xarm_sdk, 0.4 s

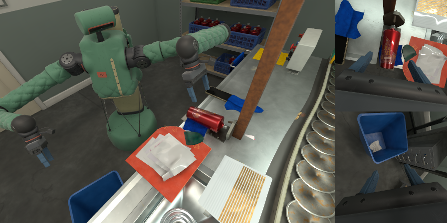R 729 -235 740, 48 26 -84, 74 39 54, 70. L 617 530 974, 28 28 -92, 69 -72 0, 97. Camera 1176 352 1441, -71 3 -71, 10 99 -6
right.set_servo_cartesian([728.9, -234.9, 740.0, 147.0, -0.1, 118.2])
right.set_gripper_position(540)
left.set_servo_cartesian([617.2, 530.1, 974.0, -180.0, -23.3, 44.0])
left.set_gripper_position(748)

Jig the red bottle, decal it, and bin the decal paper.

right.set_servo_cartesian([728.9, -235.0, 739.9, 147.0, -0.2, 118.1])
left.set_servo_cartesian([607.2, 496.1, 1046.8, -180.1, -24.8, 41.0])
left.set_gripper_position(848)
